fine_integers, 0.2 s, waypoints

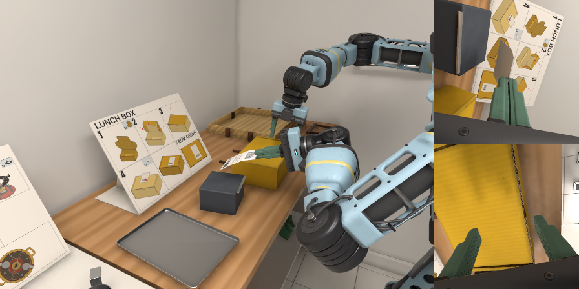R 499 -52 994, 16 2 -99, -98 -15 -16, 70. L 477 168 1021, 93 27 -26, 26 6 96, 0. Base. Camera 114 882 1381, 54 -75 -38, -82 -58 -2
49866,-5216,99409,-22847,19656,-1651,6968,47664,16796,102073,12394,16276,12526,0,0,0,0

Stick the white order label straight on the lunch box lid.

54102,-5503,100008,-22734,19563,-1839,4148,46715,8072,101977,12897,15644,12057,0,-19,8,1
